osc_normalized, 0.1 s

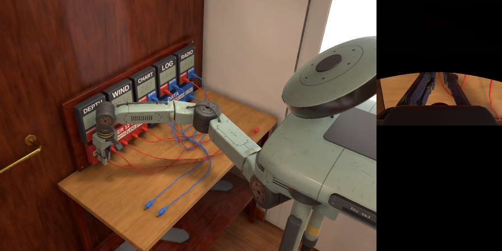R 891 123 864, 22 0 -97, 1 -100 0, 14. Base. Camera -34 736 1832, 50 -62 -61, -78 -63 0

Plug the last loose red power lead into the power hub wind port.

[0.012, -0.001, -0.002, 0.000, 0.000, 0.000, 1.00, 0.000, 0.000, 0.000]
